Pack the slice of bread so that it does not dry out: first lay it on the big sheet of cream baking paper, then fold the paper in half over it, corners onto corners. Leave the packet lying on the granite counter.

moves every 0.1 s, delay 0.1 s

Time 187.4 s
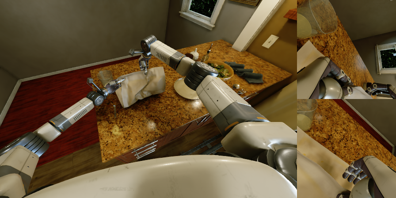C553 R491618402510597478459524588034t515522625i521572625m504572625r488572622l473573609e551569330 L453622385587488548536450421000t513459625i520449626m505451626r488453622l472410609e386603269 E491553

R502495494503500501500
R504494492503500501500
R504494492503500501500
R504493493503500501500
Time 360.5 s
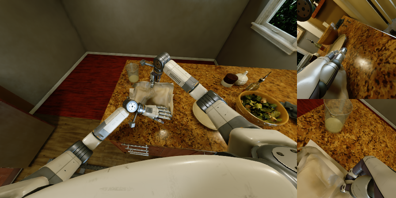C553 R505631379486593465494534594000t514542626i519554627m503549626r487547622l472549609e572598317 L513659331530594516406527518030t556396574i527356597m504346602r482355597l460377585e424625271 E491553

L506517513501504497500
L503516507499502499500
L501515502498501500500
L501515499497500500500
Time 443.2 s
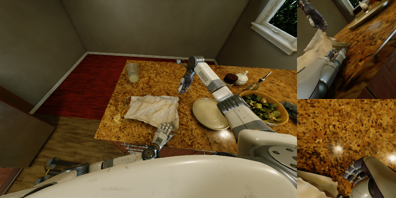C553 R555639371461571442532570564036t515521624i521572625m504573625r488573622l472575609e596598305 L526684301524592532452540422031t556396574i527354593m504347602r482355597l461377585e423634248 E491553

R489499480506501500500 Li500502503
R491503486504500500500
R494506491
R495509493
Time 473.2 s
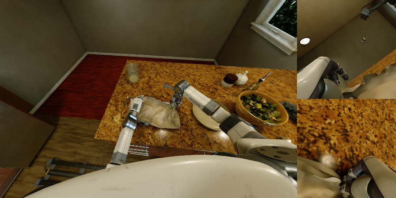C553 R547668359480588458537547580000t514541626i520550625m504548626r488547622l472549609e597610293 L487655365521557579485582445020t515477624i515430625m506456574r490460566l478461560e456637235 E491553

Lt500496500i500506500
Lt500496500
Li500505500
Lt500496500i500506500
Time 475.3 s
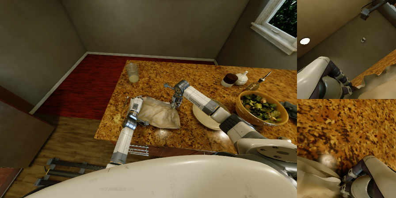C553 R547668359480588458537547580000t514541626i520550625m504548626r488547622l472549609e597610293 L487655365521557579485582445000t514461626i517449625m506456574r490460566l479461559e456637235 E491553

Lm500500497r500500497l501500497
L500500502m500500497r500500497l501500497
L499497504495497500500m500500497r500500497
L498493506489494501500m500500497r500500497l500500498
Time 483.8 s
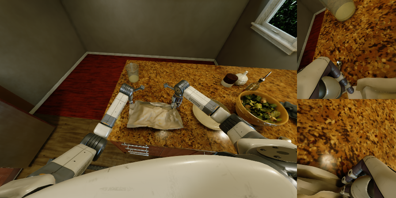C553 R547668359480588458537547580000t514539626i521548625m504547626r488547622l472549609e597610292 L464664364509598481541479411000t508451622i519460622m506454563r490457557l478458552e436624276 E491553

Li499489504m500501508r500502506l501502505
Lt506506502m500500506r500501504l500501504
Lt506504502i500492503r500500503
Lr500500501
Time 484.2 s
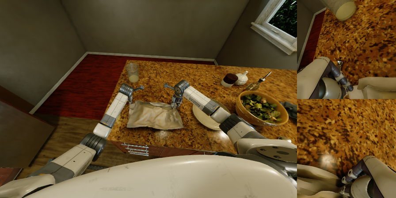C553 R547668359480588458537547580000t514539626i521548625m504547626r488547622l472549609e597610292 L464664364509598481541479411000t508453621i519457623m506457572r490460564l479461558e436624276 E491553

hold
Lt505504502
Lt504504501i500492503
Li501492503
hold
Lt504503501i501494502m500500499
Lm500500498r500500499l500500499
Lt503502501i501496502m500500497r500499498l500500498
Lm500500497r500500497
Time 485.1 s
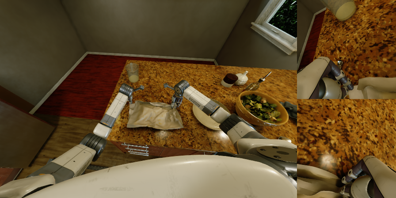C553 R547668359480588458537547580000t514539626i521548625m504547626r488547622l472549609e597610292 L464664364509598481541479411000t509453621i520455623m506456572r490460564l478461558e436624276 E491553

L500499501i501496502r500500498l501500498e496499501
L501492500505503502500t502508502i500492503m501500500r499500500l501500500e487500498
L502483498510507504500t502518502i499482504m500500503r500500502l500500502e478501493
L504479494513509505500t502524502i499476503m500500505l500500502e477503488
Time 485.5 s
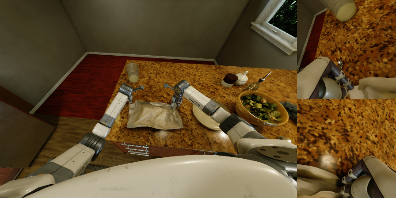C553 R547668359480588458537547580000t514538626i521548625m504547626r488547622l472549609e597610292 L464661364506599486538485409000t510457621i521450625m507456570r490459562l479461556e431624275 E491553

L506479494515510505500t502518501i498480501r500500502l500500502
L509482493515511504500i498489499r500500502
L511485492515511502500t502503501i498496499l500500501
L512488492516510502500t501500501i498500499
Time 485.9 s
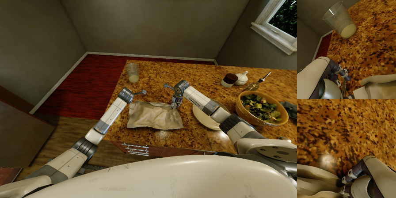C553 R547668359480588458537547580000t514539626i521548625m504547626r488547622l472549609e597610292 L467653362499600507524507403020t512477623i518429627m506456574r490460565l478461559e424626268 E491553

L513489491516510502500t501499501e492509477
L514490491516510501500t501499500e493509477
L514490491516511501500t501499500i499500499
L513490492516511502500t501499500i499501499
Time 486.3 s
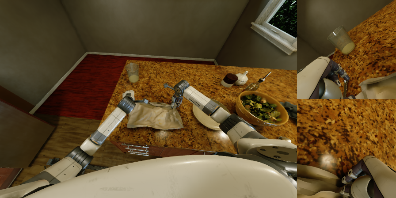C553 R547668359480588458537547580000t514539626i521548625m504547626r488547622l472549609e597610293 L472648359500595531509531405019t513477624i517430626m506456574r490460566l478461559e420630259 E491553

L512490492515510502500
L511491492514509501500t501499501i499501500
L511492493512508501500
L507496496508505501500t501500500
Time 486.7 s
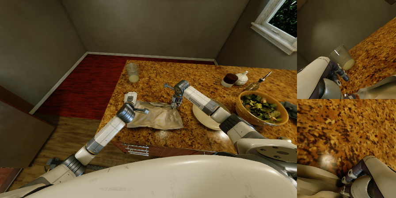C553 R547668359480588458537547580000t514539626i521548625m504547626r488547622l472549609e597610293 L477643356504586550495551414018t514476624i515431625m506456574r490460566l478461559e416631252 E491553

hold
hold
hold
hold
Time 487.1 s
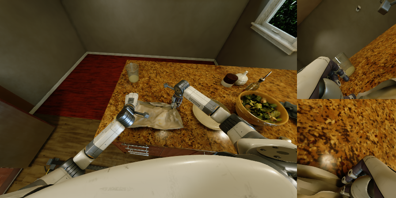C553 R547668359480588458537547580000t514539626i521548625m504547626r488547622l472549609e597610292 L478642355505584554492555417018t515476624i515431626m506456574r490460566l478461559e416631251 E491553

Lt500504501i500494501m500500504
Lt500514502i500483502m499498520
Lt500527501i503473501m498477542
Lt500530498i506474498m498448544
Lt500523497i506481497m501447528
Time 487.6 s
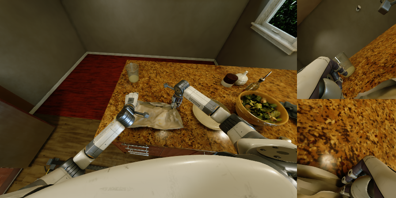C553 R547668359480588458537547580000t514539626i521548625m504547626r488547622l472549609e597610292 L478642355505584554492555417066t515501626i518404627m504435617r490460566l478461559e416631251 E491553

Li506490497m502460508
Lm502481500
hold
hold
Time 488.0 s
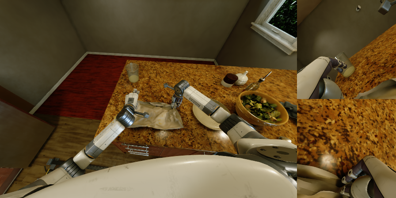C553 R547668359480588458537547580000t514539626i521548625m504547626r488547622l472549609e597610292 L478642355505584554492555417096t515512623i524394624m506394625r490460566l478461559e416631251 E491553

hold
hold
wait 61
L500503503t500494501i500505501m500504500
L501505504t500482501i500517501m500513500
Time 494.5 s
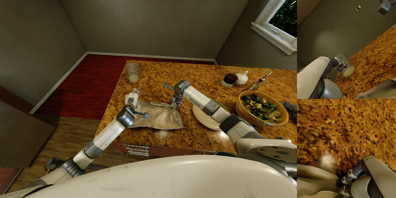C553 R547668359480588458537547580000t514539626i521548625m504547626r488547622l472549609e597610293 L478642355505584554492555417096t515511623i524395624m506395625r490460566l478461559e416631251 E491553

L501506505t500483501i500516501
L501506504t500486500i500513500m500512500
L500507504t500486500i500513500m500512500
L501507504t500485500i500513500m500512500
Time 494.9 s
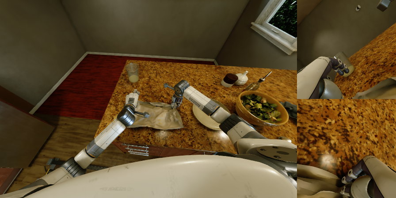C553 R547668359480588458537547580000t514539626i521548625m504547626r488547622l472549609e597610292 L478645357504584554492555417063t515491624i524415625m506411625r490460566l478461559e417631251 E491553

L501506505t500486500i500512500m500512500
L501506505t500495500i500505500m500512500
L500506504t500498500i500505500m500511500
L500506504t500499500i500504500m500505500
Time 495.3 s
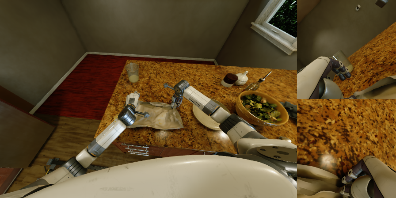C553 R547668359480588458537547580000t514539626i521548625m504547626r488547622l472549609e597610292 L479647358505584554492555417039t515480624i524426625m506426625r490460566l478461559e418631252 E491553

L501506504t500498500m500503500
L501506505t501500500i500501500
L501507505t501494499i499503499m500505499r500500499l501500499
L501506504t500498500i500502500m500501500r500500501l501500500
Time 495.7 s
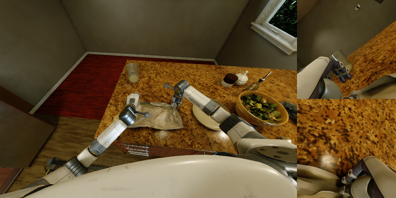C553 R547668359480588458537547580000t514539626i521548625m504547626r488547622l472549609e597610293 L479650360504584554492555417033t515478624i524430625m506430625r490460565l478461559e419631252 E491553

L501506504t500490499i499505500m500504499r500500498l500500499
L501507504t500499500i500500501m500500501r500500501l500500501
L500507505t500503500i500498500m500498500
L500506505t500505501m500497501
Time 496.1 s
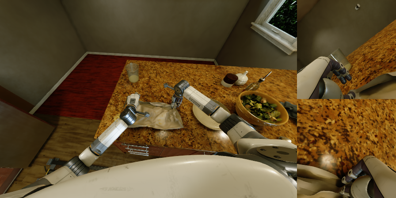C553 R547668359480588458537547580000t514539626i521548625m504547626r488547622l472549609e597610293 L479652362505584554492555417027t515474624i523432625m506431625r490460566l479461559e420632253 E491553

L501506504m500498500
L501506504e500499503
L501506504
L501506505
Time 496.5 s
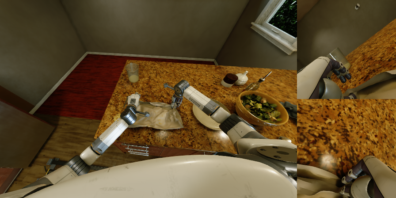C553 R547668359480588458537547580000t514539626i521548625m504547626r488547622l472549609e597610292 L479655363504584554492555417032t515477624i523430625m506430625r490460566l479461560e420631254 E491553

L501506504
L501506504
L501506504
L501506505
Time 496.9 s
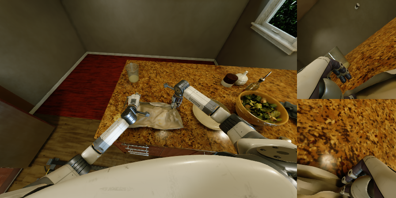C553 R547668359480588458537547580000t514539626i521548625m504547626r488547622l472549609e597610293 L480657365505584554492555417032t515477624i523430625m506430625r490460566l479461560e422632254 E491553

hold
hold
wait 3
Lt500494500i500504500m500505500
hold
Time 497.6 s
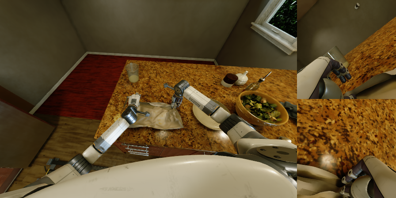C553 R547668359480588458537547580000t514539626i521548625m504547626r488547622l472549609e597610292 L480658365505584554492555417032t515476624i523430625m506430625r490460566l479461560e422632255 E491553

Li500504500m500505500
Lt500496500i500504500m500505500
Lt500496500i500504500m500505500
Lt500496500i500504500m500505500
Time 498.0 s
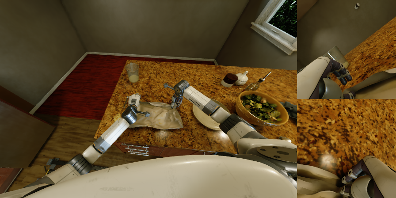C553 R547668359480588458537547580000t514539626i521548625m504547626r488547622l472549609e597610293 L480658365505584554492555417019t515470624i523435625m506437625r490460566l479461560e422632255 E491553

Lt499496500i500504500m500505500
Lt499496500i500504500m500505500
Lt500496500i500504500m500505500
Lt500495500i500505500m500505500
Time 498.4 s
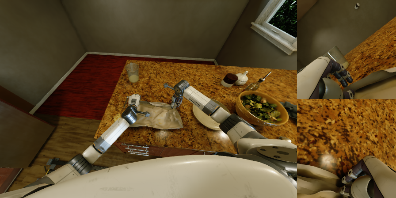C553 R547668359480588458537547580000t514539626i521548625m504547626r488547622l472549609e597610293 L480658365505584554492555417009t515465625i523440625m506443625r490460566l479461560e422632255 E491553

Lt500495500i500505500m500505500
Lt500495500i500505500m500505500
Lt500495500i500505500m500505500
Lt500494500i500505500m500506500
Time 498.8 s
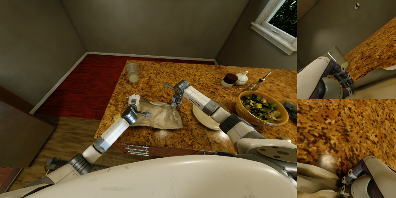C553 R547668359480588458537547580000t514539626i521548625m504547626r488547622l472549609e597610293 L480658365505584554492555417000t515461625i524446626m506448626r490460566l479461560e422632255 E491553

Lt500493499i500506499m500505499
Li500503499m500503498
Lt501487496i498506498m499507496r500500499l500500499
Rt501511497 Lt502481493i497508497m498510495r500500497l500500497
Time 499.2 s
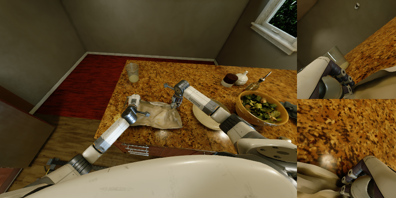C553 R547668359480588458537547580000t514539626i521548625m504547626r488547622l472549609e597610293 L480658365505584554492555417000t515460626i525449626m507449627r490460566l479461560e422632255 E491553

Lt502477491i497511496m498513494l501500497
Lm499512494r500500497
Lr500500497l501499498
Ll500500498
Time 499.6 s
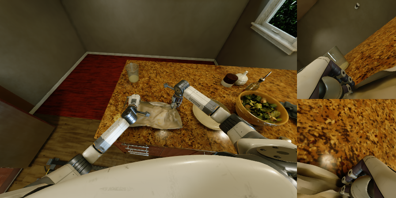C553 R547668359480588458537547580000t514539626i521548625m504547626r488547622l472549609e597610293 L480658365505584554492555417000t515457625i525450626m503453626r490460563l479461557e422632255 E491553

Li496509496m503508495r500500497l500500498
Lr500500497l500500498
Ll500499498
Lr500499497l500499498
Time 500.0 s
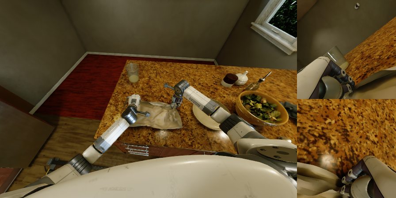C553 R547668359480588458537547580000t514539626i521548625m504547626r488547622l472549609e597610292 L480658365505584554492555417000t517457625i525449626m508452626r490460559l479460554e422632255 E491553

Ll500499498
hold
Lr499499499l500499499
hold
Lr499499499
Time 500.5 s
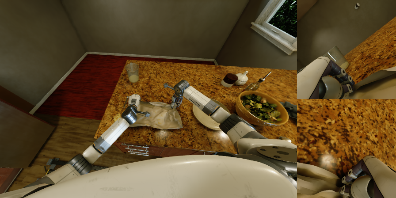C553 R547668359480588458537547580000t514539626i521548625m504547626r488547622l472549609e597610292 L480658365505584554492555417000t517457625i525449626m508452626r490458557l478459551e422632255 E491553

Lr500498499
hold
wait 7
L495502501
L490503500
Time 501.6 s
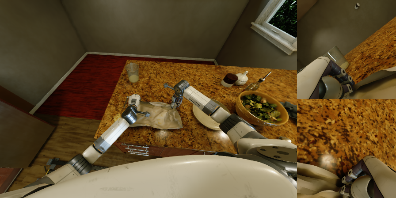C553 R547668359480588458537547580000t514539626i521548625m504547626r488547622l472549609e597610292 L479658365505584554492555417000t517457625i524449626m508452626r490457556l478458551e422632254 E491553

L487503500
L487503501501500500500
L486503501
L484503501
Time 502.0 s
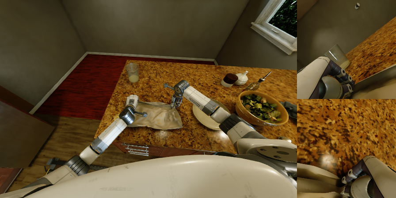C553 R546668359479588458537547580000t515538626i521548625m504547626r488547622l472549609e597610293 L475659365506583555492555417000t517457625i525448626m508452626r490457556l478458551e419631253 E491553

L483502501
L483502502501499500500
L486502502
hold
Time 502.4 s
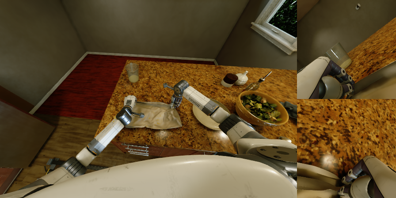C553 R545668359479588458537547580000t517536627i521548625m504547625r488547622l472549609e596610293 L471660365507583556493556417000t519457625i525448626m508453626r490457556l478458551e416631251 E491553

hold
hold
hold
hold
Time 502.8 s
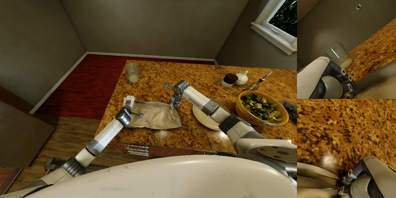C553 R545668359479588458537547580000t517536627i521548625m504547625r488547622l472549609e596610293 L471660365507583556493556418000t519457625i525448626m508453626r490457556l478458551e416631251 E491553

hold
hold
Rt498499500
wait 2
Rt498500500 L498500501500500501500i496512495
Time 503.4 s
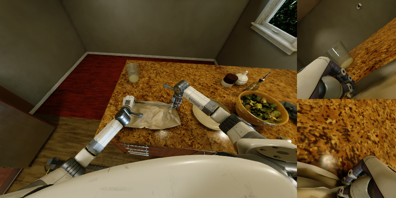C553 R546668359479588458537547580000t517532628i521545624m504545624r488547622l472549609e597610292 L469660365506583556493556417000t519456625i525447626m508453626r490457556l478458551e416631251 E491553

Rt498500500 L499500501
Rt498500500
Rt498500500
Rt498500500
Rt498500500
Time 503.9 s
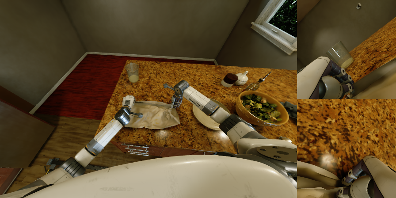C553 R546669359480588458538547580000t516530628i521545624m504544624r488547622l472549609e597610292 L469660365505583556493556417000t519456625i524448626m507454625r490457556l478458551e416631251 E491553

hold
Rt498499500
hold
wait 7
L499504501
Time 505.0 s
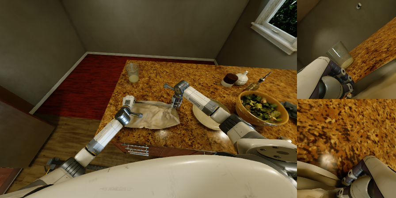C553 R546669359480588458538547580000t516529628i521544624m504544624r488547622l472549609e597610292 L469660365505583556493556417000t520457625i524448626m507456624r490457556l478458551e416631251 E491553

L499508501501500500500
L498510502502500500500e503502497
L497510502502500500500
L497510502
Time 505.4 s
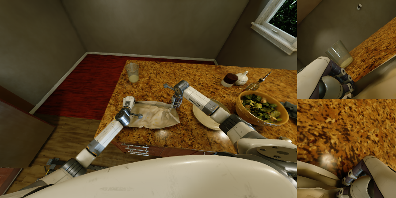C553 R546669359480588458538547580000t516529628i521544624m504544624r488547622l472549609e597610292 L469663366505581558493558419000t520457625i524448626m507456624r490457556l478458551e417631250 E491553

L497511501501500500500
hold
L499505500
Rt498499500
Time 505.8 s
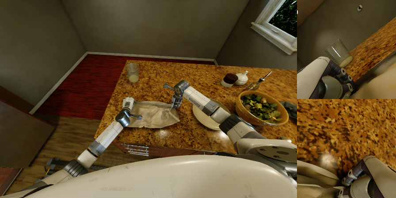C553 R546669359480588458538547580000t516529628i521544623m504544624r488547622l472549609e597610292 L468666366505581558493559419000t520456625i524447626m507456624r490457556l478458551e419632249 E491553

hold
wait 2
Rt499499500 L500505500
L500509499
L500508499
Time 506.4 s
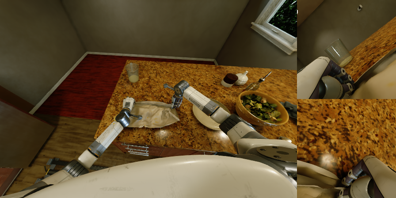C553 R547669359480588458538547580002t515527628i521544623m504544624r488547622l472549609e597610292 L468667366505581559493559420000t520455625i524446626m506458623r490457556l478458551e420633249 E491553

hold
Rt499499500 Lt497481492
L499505500
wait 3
R500498501t500514497i500508502m500509501r500506500l500505500
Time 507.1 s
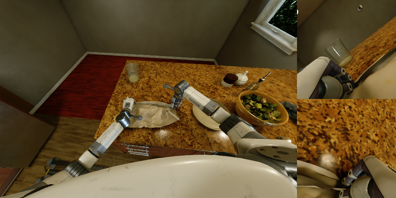C553 R547669359480588458538547580003t514526628i521544623m504544624r488547622l472549609e597610292 L468667366506581559493559420000t520455625i524446627m506457623r490457556l478458551e420633249 E491553

R501496501t501507494i500523501m500519501r500515500l500518501
R501494502t501498493i499530500m501524500r499520501l500522501
R501493501t500490494i499531498m501521500r500513500l501516500
R501490501502499499500t500490500i499524497m501519500r500509499l501507499
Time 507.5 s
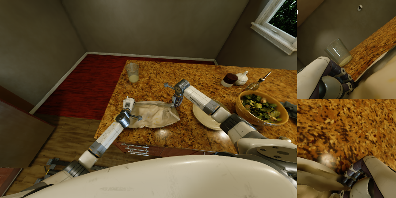C553 R547666359480588458538547580023t515530621i520569624m505567624r487566622l472569610e597610293 L468668366505581559493559420000t521454624i524445627m506457623r490457556l478458551e420633249 E491553

R502487501504498498500t500495503i499515498m500508501l500503499
R502482500506497498500t500503502i501501501m499500501r500501500l500500499
R502478499507497497500t501512499i501490502m499493500l500499500
R503476499508497496500t501518496i501484501m499492499
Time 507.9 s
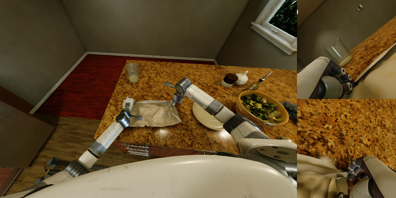C553 R548659359484592464536539585031t515529623i520578624m504572625r487568622l472571609e601607291 L468668366505581559493559420000t521454624i524445627m506458623r490457556l478458551e420633248 E491553

R502476499508497497500t501515496i500487500m500494499e513489498
R503478499507497497500t499489502i500499501m500500501r500502500l500502500
R502480499507497497500t499484504i500501502l500502500
R501488500
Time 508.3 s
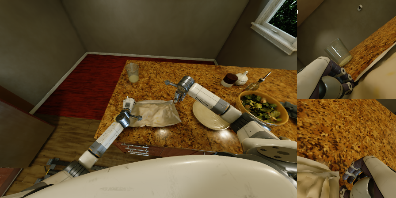C553 R549649359490596475534527590024t515530623i521570625m504569625r487569622l473572609e606604291 L468668366505581559493559420000t521454624i524445627m506458623r490457556l478458551e420633248 E491553

R500497501501499500500
R500501501
hold
hold
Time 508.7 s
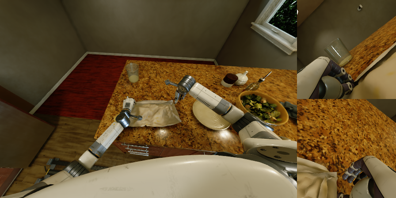C553 R550648359491597476533526591029t515525624i521569626m504569625r487570622l473572609e606603290 L468668366505581559493559420000t520454624i524445627m506458622r490457556l478458551e420633248 E491553

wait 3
Rt504501500i501505500m500501500
Rt528513498i501519501m500513503r500505501l500501500
Rt547534486i503546492m500542502r499517502l497509500
Rt546552469i505561478m500560493r497548495l492527494
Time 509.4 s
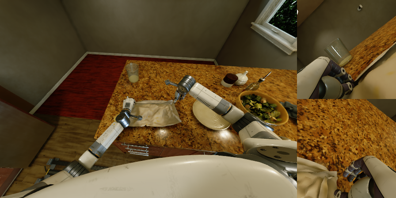C553 R550648358491597476533526591037t543537623i522591626m504586629r487576623l472574609e606603290 L468668366505581559493559420000t521454624i524445627m506458622r490457556l478458551e420633248 E491553

Rt521560457i504549475m500566475r496562481l489541483
Rt495549462i503528480r497552476l492535481
Rt487528478i501510490r499523485
Rt489511493i501505495m501506493r499508492l499508493
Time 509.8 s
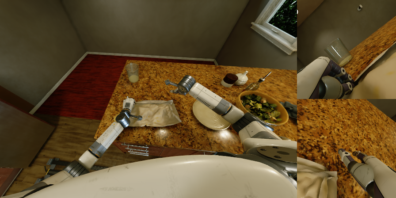C553 R550648358491597476533526591031t562600576i526642599m504651605r483641603l462617591e606603290 L468668366505581559493559420000t520454624i524445627m506458622r490457556l478458551e420633248 E491553

Rt494503499i500500499r499504495l499505495
Ri500499500l499504496
Rt498501499i500500499l499503497
R499502497502497499500i500504495r500501499
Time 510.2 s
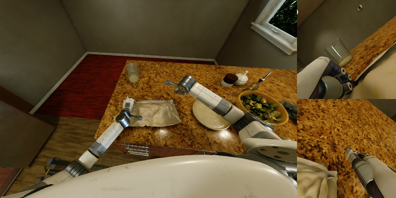C553 R550648358491597476533526591027t556603575i526638603m505653602r482644598l460622586e606603290 L468668366505581559493559420000t520454624i524445627m506459622r490457556l478458551e420633248 E491553

R497506490506492499500
R494510483509488499500
R493511480511486498500
R493512480512486498500
